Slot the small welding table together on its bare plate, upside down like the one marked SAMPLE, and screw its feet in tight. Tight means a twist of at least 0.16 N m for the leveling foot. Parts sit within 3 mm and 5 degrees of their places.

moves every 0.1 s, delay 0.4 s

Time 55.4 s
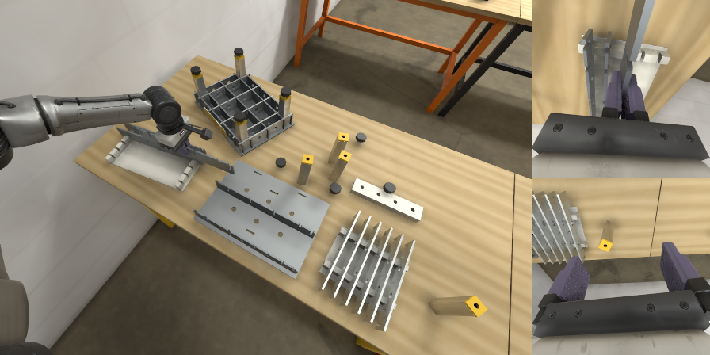C560 R633603262500600500592500461094e623524188 L436649357500600500459500409005e382569307 E523560

L551500484500502500500e535501514
L551500484500502500500e538501514
L550500484500502500500e541501511
L550501484500502500500e542502510
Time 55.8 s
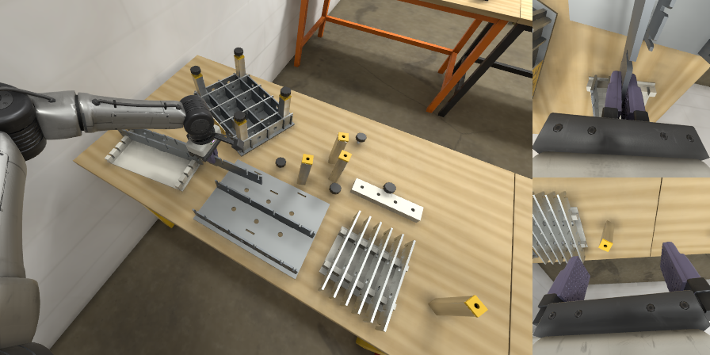C560 R633603262500600500592500461094e623524188 L458650350500600500456500410005e394569313 E523560

L551501484500502499500e543504508
L549501484500502499500e540505505
L541500486500502500500e535506503
L530500490500502500500e526504501
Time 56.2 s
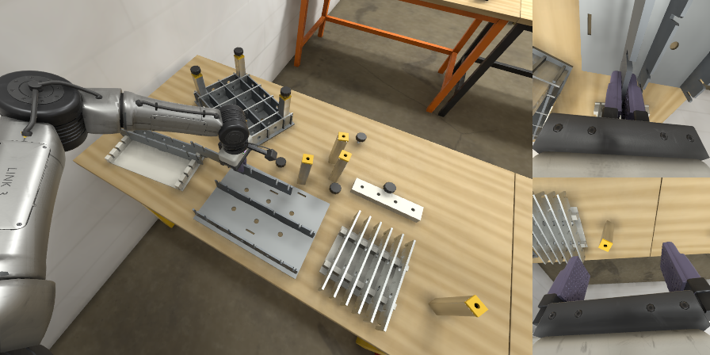C560 R633602262500600500592500461094e623524188 L480651342499600500454500411005e411570319 E523560

L516500496e515501501
Re500502499 Le505499500
hold
hold
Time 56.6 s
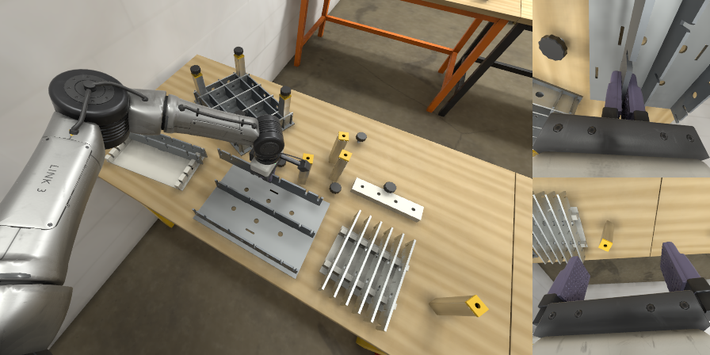C560 R633602262500600500592500461094e622524188 L501652336500600500452500412005e428572321 E523560

hold
hold
L500497500
hold
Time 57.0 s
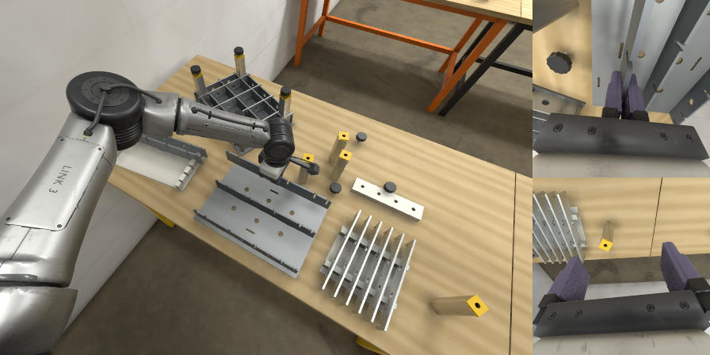C560 R633602262500600500592500461094e623523188 L505652334500600500451500413005e432572321 E523560

hold
hold
L499514500
L499529499
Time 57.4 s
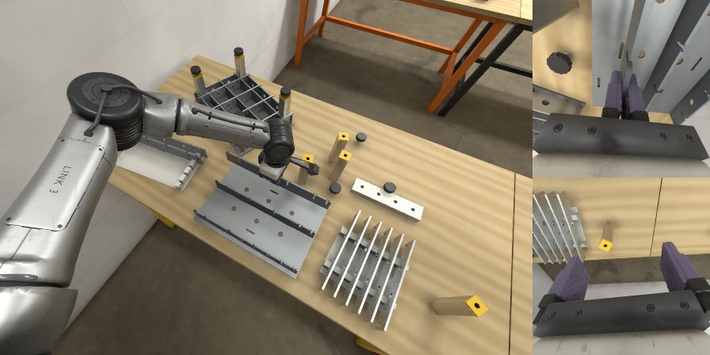C560 R633603262500600500592500461094e623524188 L505653334500600500451500413005e432573321 E523560

L499531498
L500521499
L500514501e504507499
L500509501e505504500
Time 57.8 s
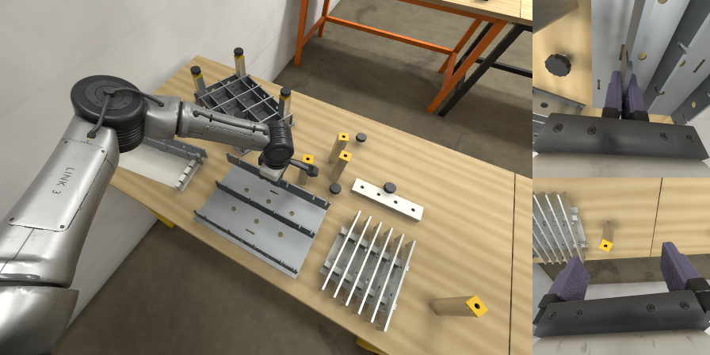C560 R633602262500600500592500461094e623524188 L505657334500600500451500413005e432574321 E523560

L500506500e503502500
L500502500
L500500501
L500501501
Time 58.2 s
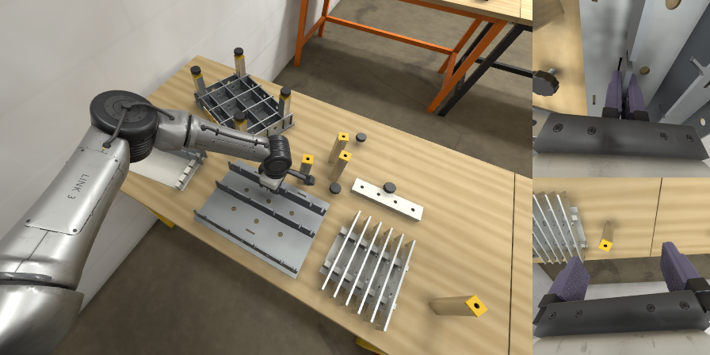C560 R633603262500600500592500461094e623524188 L505667334500600500451500413005e434581321 E523560

L500501502
L501501503
L502501504
L502501503
